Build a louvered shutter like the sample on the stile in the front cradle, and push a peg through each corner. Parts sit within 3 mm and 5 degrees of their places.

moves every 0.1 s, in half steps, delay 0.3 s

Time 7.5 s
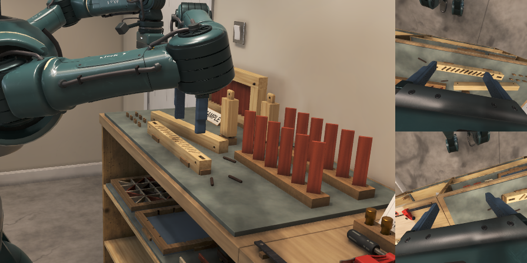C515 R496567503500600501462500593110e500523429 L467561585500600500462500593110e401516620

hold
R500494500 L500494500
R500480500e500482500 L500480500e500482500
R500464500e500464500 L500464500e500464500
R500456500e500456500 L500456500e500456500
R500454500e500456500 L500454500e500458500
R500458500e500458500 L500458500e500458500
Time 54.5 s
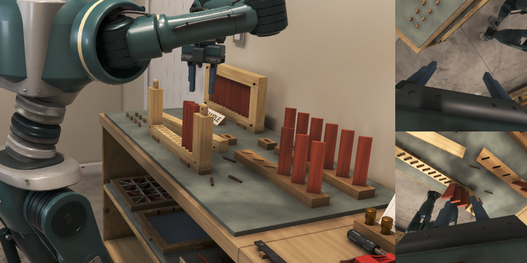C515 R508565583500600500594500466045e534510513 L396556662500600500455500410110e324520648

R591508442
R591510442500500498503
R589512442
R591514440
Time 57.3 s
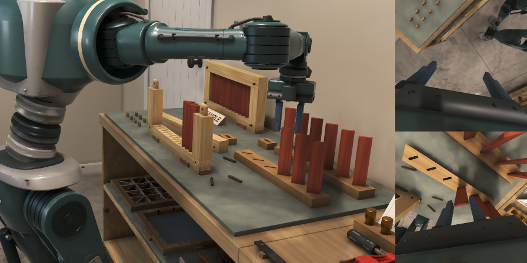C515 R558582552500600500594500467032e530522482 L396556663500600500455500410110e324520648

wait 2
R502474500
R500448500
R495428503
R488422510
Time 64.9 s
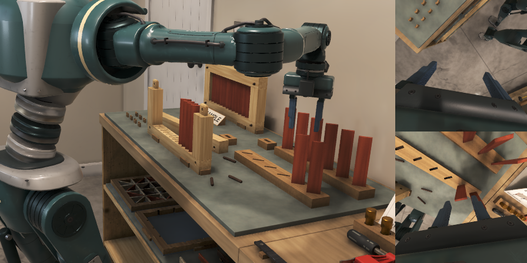C515 R565577538501600501594500466045e526524473 L396556663500600500455500410110e324520648

R500514500
Re498492502
R500500500
R502498500502500500460
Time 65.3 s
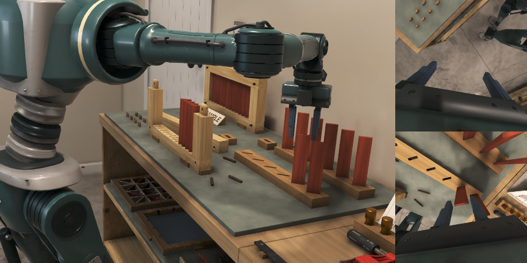C515 R565582538501600500594499466042e526525473 L396556663500600500455500410110e324520648

R500500500500500500460
R500500500500500500461
hold
hold
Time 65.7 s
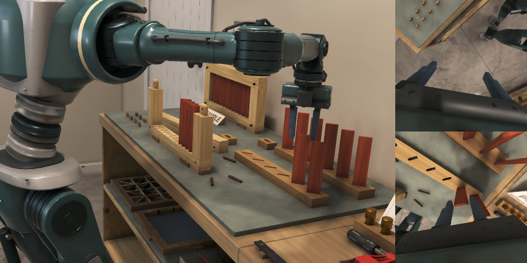C515 R565582538501600500594499466032e526524473 L396557662500600500455500410110e324520648

hold
R500472500
R500444502
R491426509
R481424522
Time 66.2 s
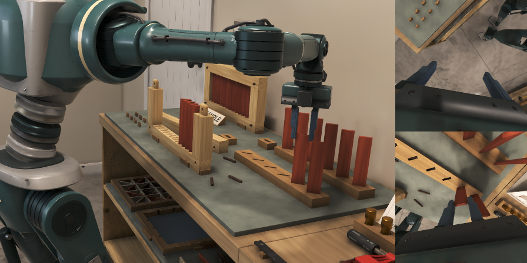C515 R565580538501600500594499466031e526523473 L396557663500600500455500410110e324520648

R459442547
R438464570
R430480579
R430488583e519474551
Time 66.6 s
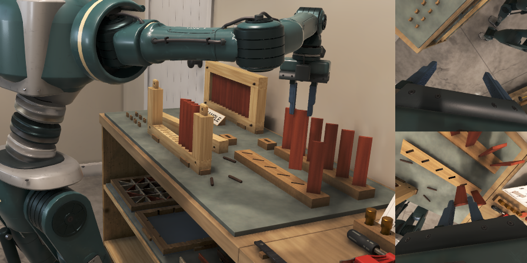C515 R560565543501600501594499466031e527520476 L396556662500600500456500410110e324520648

R431492587e520470561
R433494588e519472569
R437496590
R441496591
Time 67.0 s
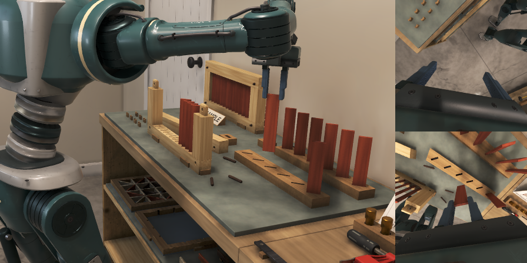C515 R544561561501600500594499466031e531515488 L396556662500600500455500410110e324520648

R439496590502502502500
R433496586
R423500576e496480582
R414502565e491480578
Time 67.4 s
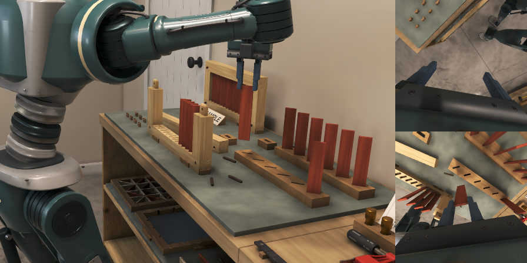C515 R530561582500600500594500466031e534510506 L396557663500600500455500410110e324520648

R406506553e488484571
R401512543
R402520535
R407528527
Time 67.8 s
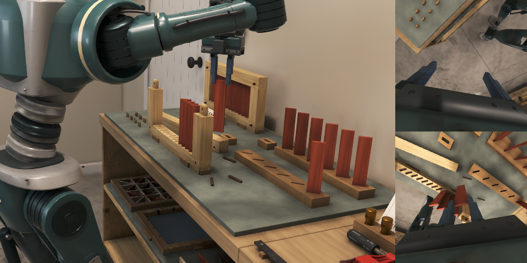C515 R511561596500600500594500465031e532506524 L396557662500600500455500410110e324520648

R429536518
R460536509
R484524502
hold
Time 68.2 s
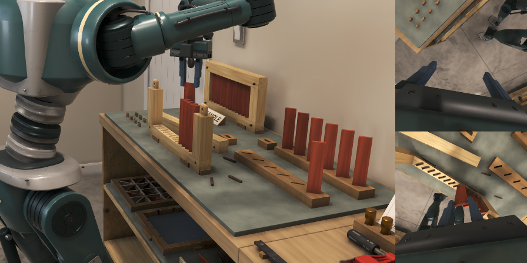C515 R491567602500600501594500465031e529507537 L396557663500600500456500410110e324520648

hold
hold
hold
hold
hold
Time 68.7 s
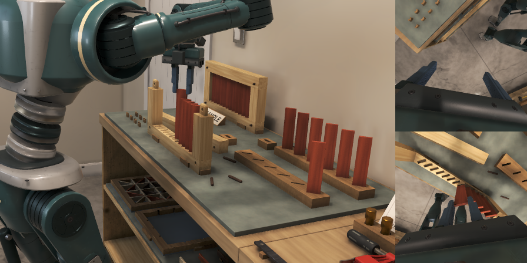C515 R489570603500600501594500465031e529508539 L396556663500600500455500410110e324520648

R500508500498498498500
R502514500
R502518500
R500516500
R500518500
R500520500
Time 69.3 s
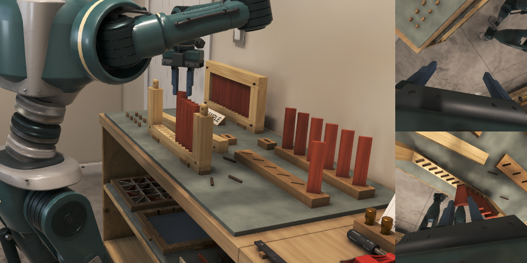C515 R489573603501600500594499466031e529509539 L396557663500600500456500410110e324520648

R500514500
hold
hold
R500502500500500500511
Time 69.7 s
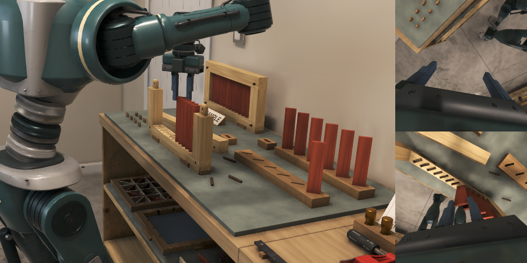C515 R489576603501600500594499466031e529511540 L396557663500600500456500410110e324520648

hold
hold
hold
hold
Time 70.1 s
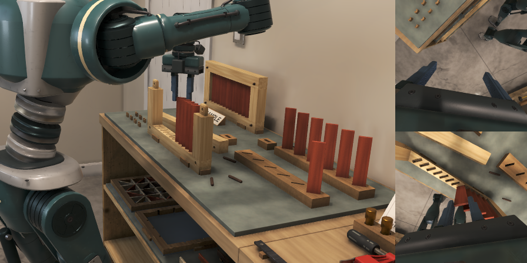C515 R489577603501600500594499466041e529511540 L396557663500600500455500410110e324520648

hold
hold
hold
hold
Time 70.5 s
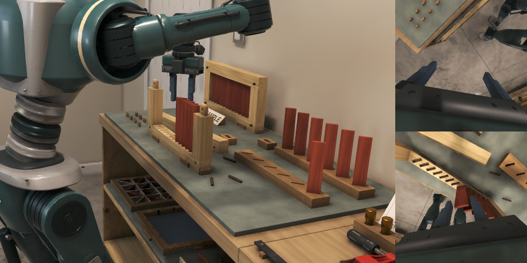C515 R489577603501600500594499466042e529511540 L396556663500600500456500410110e324520648

R502474500
R507452495
R528450472
R552462449e516482430
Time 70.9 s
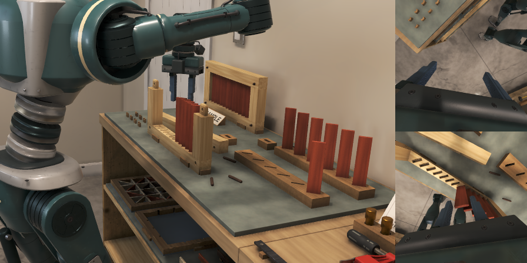C515 R489574603501600500594499466042e529510540 L396557663500600500455500410110e324520648

R566474435
R572486431500500500503
R572496431
R573500429
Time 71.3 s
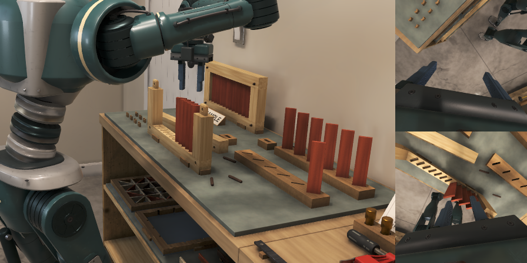C515 R499566593501600500594499466042e532507525 L396556662500600500455500410110e324520648

R571502429
R573502429500500500500
R572502431
R573504429500500500503e485520423
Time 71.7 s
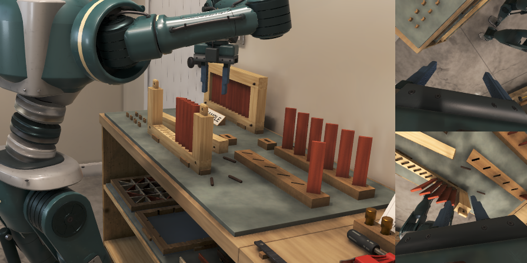C515 R516565578501600501594500466045e534511504 L396556663500600500456500410110e324520648

R571504429e480516426
R572504431
R572506431
R571506429
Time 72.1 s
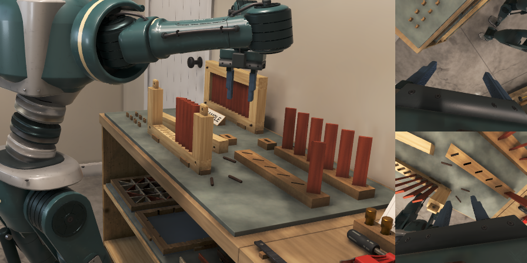C515 R532566562500600501594500466048e531516486 L396557662500600500455500410110e324520648

R573508429
R573508429
R571510429
R571514429
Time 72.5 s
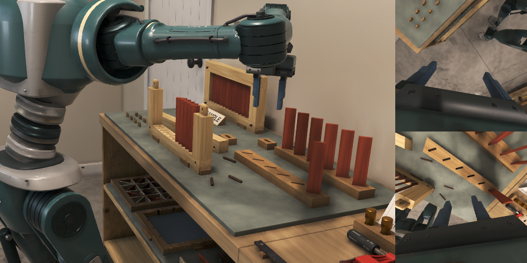C515 R548567547500600501594500466048e526521475 L396556663500600500456500410110e324520648

R568520431
R564526436
R549530452
R528528472
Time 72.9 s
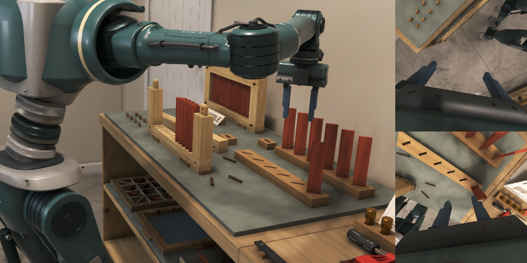C515 R564570531500600501594500466048e523524468 L396556662500600500456500410110e324520648

R512518488
hold
hold
hold
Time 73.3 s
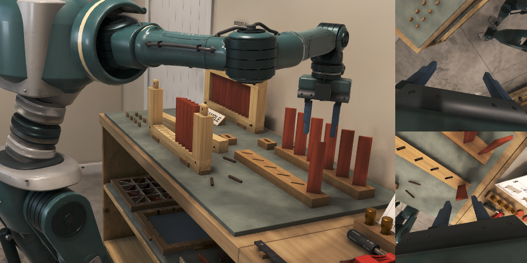C515 R571576524500600501594500466048e522526467 L396556663500600500456500410110e324520648

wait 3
R500514502
R502526502500500502494
R502528500
R500524500
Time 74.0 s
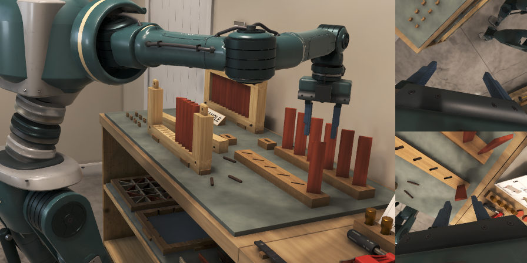C515 R571576524501600501594499466048e522526467 L396556663500600500456500410110e324520648

R498514500
hold
hold
R502500500500502500460
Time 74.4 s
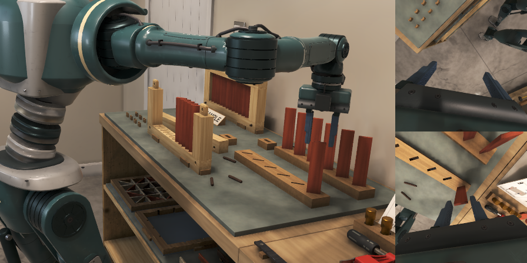C515 R571582524500600500594500466042e522526467 L396556663500600500455500410110e324520648

R500500500500502500460
R500500500500500500462
hold
hold
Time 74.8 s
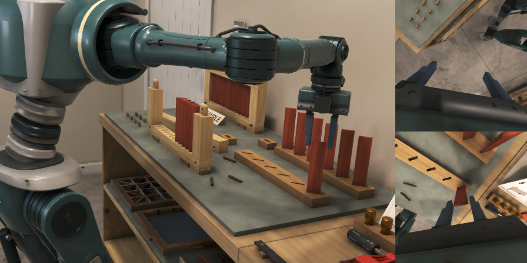C515 R571582524500600501594500465032e522526467 L396556663500600500455500410110e324520648

hold
R500474500
R500446502
R493428507
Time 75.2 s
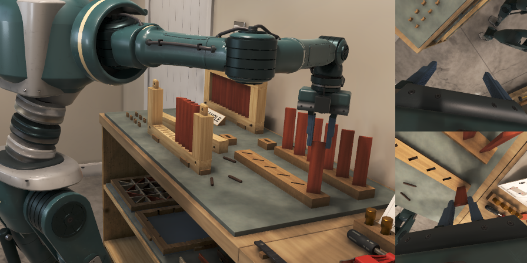C515 R571582524500600500594500466031e522526467 L396556663500600500456500410110e324520648

R483424518
R462434541
R442452565e509478521
R433468575
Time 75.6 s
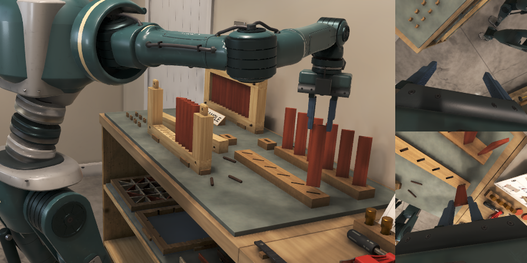C515 R570568526500600501594500466031e522525468 L396556662500600500456500410110e324520648

R430476579500500500500
R430486581
R432490583
R434492584
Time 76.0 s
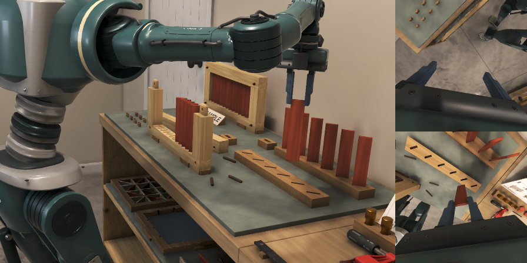C515 R556560541501600500594500466031e526520474 L396557663500600500456500410110e324520648

R436494584e522472562
R437498586e520470572
R439500586e518474575
R439504586e515478583
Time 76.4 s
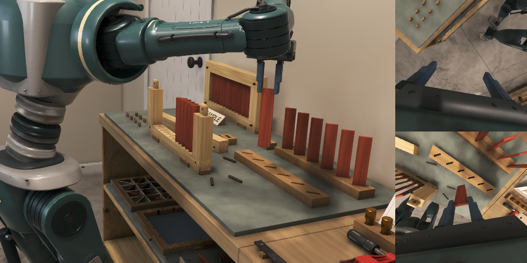C515 R540558560500600500594500466031e531515486 L396556662500600500455500410110e324520648

R439504588e510478588
R437506586e504478589
R435508586
R432508581
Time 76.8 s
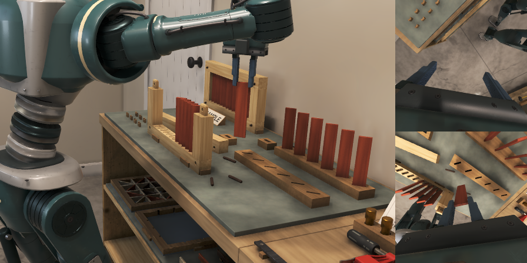C515 R527558579500600500594500466031e534509504 L396556662500600500455500410110e324520648

R427510575
R418510567
R413512558
R409520546
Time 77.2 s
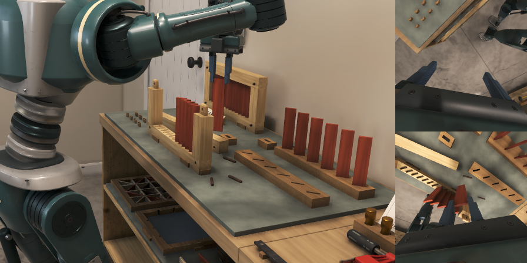C515 R511560597500600500594500466031e532506525 L396556663500600500455500410110e324520648

R412530534e474496567
R436538521500498500500
R466538509
R488524500
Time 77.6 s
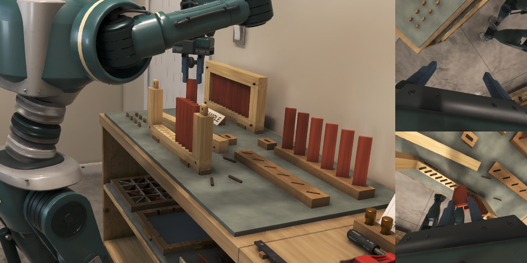C515 R491565607500600500594500466031e527505541 L396556663500600500455500410110e324520648

hold
R500500500
hold
R500500500
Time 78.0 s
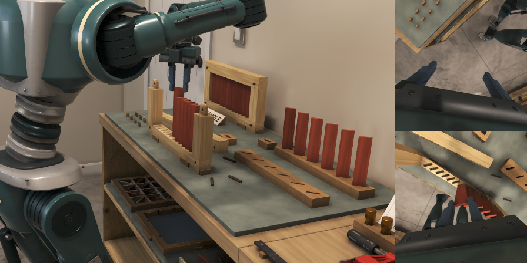C515 R487570608500600500594500466031e526507545 L396556662500600500455500410110e324520648

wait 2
R500508500500502500500
R502516500
R502518500
R500516502
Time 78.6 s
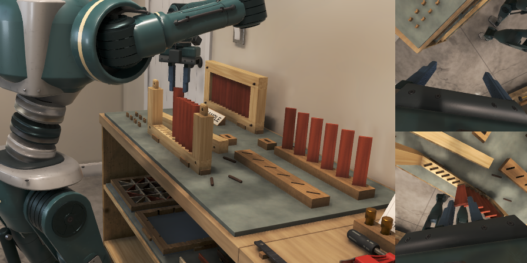C515 R486570608500600500594500466031e526507545 L396556662500600500456500410110e324520648

R500518500
R500518500
R500512500
hold
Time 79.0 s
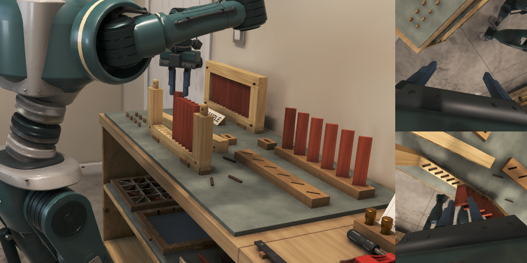C515 R487574608500600500594500466031e526509545 L396556662500600500456500410110e324520648

hold
hold
R500502500500500500511
hold
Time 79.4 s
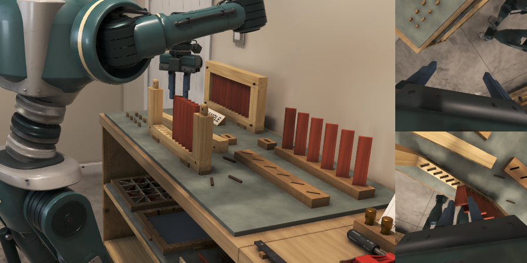C515 R487576608500600500594500466031e526510546 L396556662500600500455500410110e324520648

hold
hold
hold
hold
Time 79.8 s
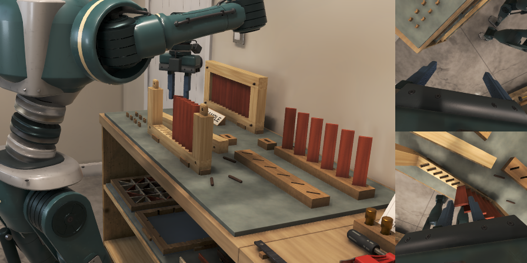C515 R487577608500600500594500466042e526510546 L396557663500600500456500410110e324520648

hold
hold
hold
R502474500
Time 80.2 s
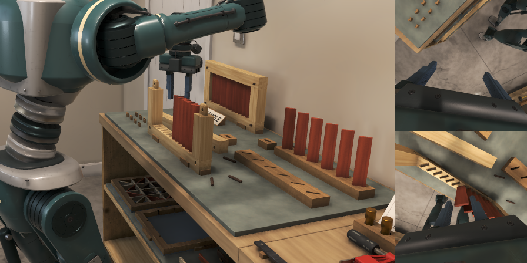C515 R487577608500600500594500466042e526510546 L396556663500600500456500410110e324520648

R510448499
R542448500
R577460501500500500503
R599476500
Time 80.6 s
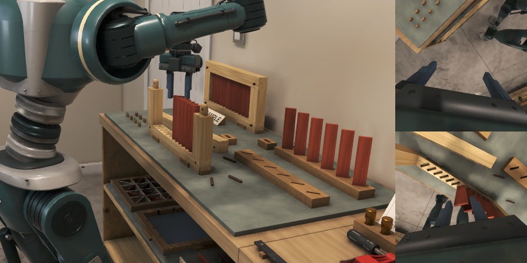C515 R487573608500600500594500466042e526508544 L396557663500600500455500410110e324520648

R605488499
R605496499
R605502499
R605504499
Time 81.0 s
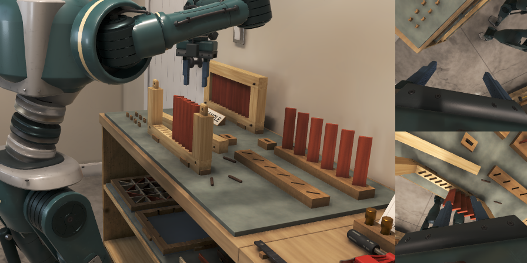C515 R504565609500600500594500466045e529508536 L396556662500600500455500410110e324520648

R607506499502500500503
R605508499e502506498
R605510499500500498500
R603510502
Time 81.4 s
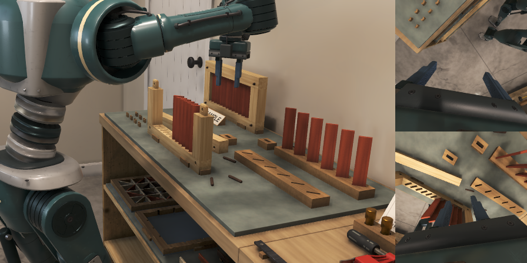C515 R528565609499600500594501466045e531511533 L396556663500600500455500410110e324520648

R603518502
R603524502
R597530502
R570534502
